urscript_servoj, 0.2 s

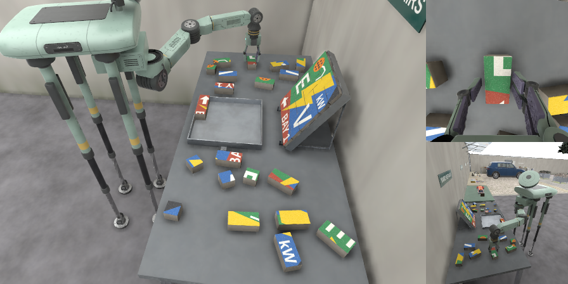R joints -60 103 94 55 77 94 -78, 784 359 52, 0 1 -100, 99 -11 0, 61. Torso joints 571. Base. Camera 373 -1123 858, 8 70 -71, 99 -13 -2
servoj([-1.0538, 1.7946, 1.6490, 0.9573, 1.3480, 1.6353, -1.3651])
rq_move(126)
set_torso([0.571])
set_base([0.000, 0.000, 0.0000])

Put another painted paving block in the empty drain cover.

servoj([-1.0535, 1.7914, 1.6508, 0.9570, 1.3497, 1.6316, -1.3639])
